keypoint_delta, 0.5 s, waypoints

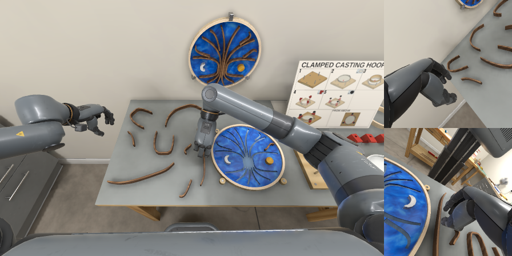R 53 545 292, -5 100 -4, -30 -6 -95, 16, tips 17 31 124, 25 63 125, 6 63 125, -13 40 66. L -334 475 353, -1 100 0, -24 0 -97, 38, tips 17 -20 124, 26 -74 125, 6 -74 125, -13 -40 67. Base. Camera 610, 0 81 59, 100 0 0

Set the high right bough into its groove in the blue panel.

R441499515492500498537501499t500500500i500500500m500500500r500500500 L500500500501500504499500495t500501500i500500500m500500500r500500500 B500500500
